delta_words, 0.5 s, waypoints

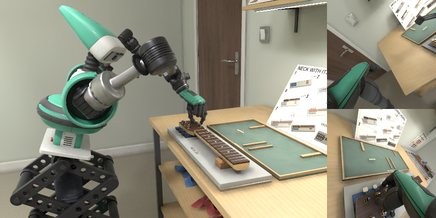R 124 364 1214, 0 100 0, 85 0 -52, 14, tips 15 26 125, 15 66 126, 7 44 67, -10 40 61, -22 40 54. L -83 209 1537, 0 100 0, -97 0 -26, 96, tips 15 12 123, 21 -106 124, 4 -106 125, -13 -107 122, -28 -104 102. Base. Camera 432, -1 25 97, 100 5 0

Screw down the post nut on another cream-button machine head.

R left 2 up 1 away 2 ccw 65 close 2t500501500i500500500m500498506r500501505l501500505 L right 0 B500500500
